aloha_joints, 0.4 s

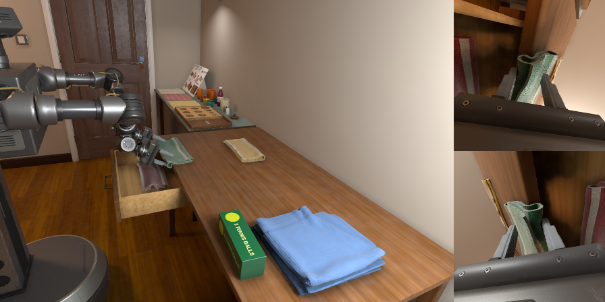R joints 88 -4 -125 96 -79 -65 117, 617 -55 775, 88 -4 -47, -47 2 -88, 44. L joints 89 21 -128 108 -29 -72 63, 625 143 774, 88 -4 -47, 47 -2 88, 43. Torso joints 622. Base. Camera 340 -1204 1353, 42 81 -41, 90 -43 6
[1.558, 0.358, -2.231, 1.893, -0.509, -1.256, 1.094, 0.39, 1.538, -0.071, -2.180, 1.670, -1.386, -1.130, 2.046, 0.40, 0.622, 0.000, 0.000, 0.000]

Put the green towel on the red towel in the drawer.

[1.561, 0.355, -2.233, 1.893, -0.517, -1.253, 1.106, 0.35, 1.537, -0.071, -2.179, 1.671, -1.386, -1.131, 2.046, 0.35, 0.622, 0.000, 0.000, 0.001]
